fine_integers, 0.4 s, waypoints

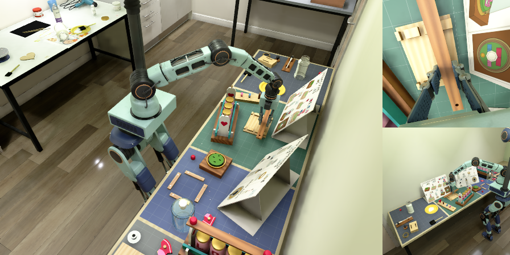R 517 425 58, 1 1 -100, 100 9 1, 28. Base. Camera 702 -795 1141, -34 63 -70, 88 48 1
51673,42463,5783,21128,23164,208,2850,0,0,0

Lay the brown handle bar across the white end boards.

42062,39611,15889,20126,24103,194,14,-4,-18,0
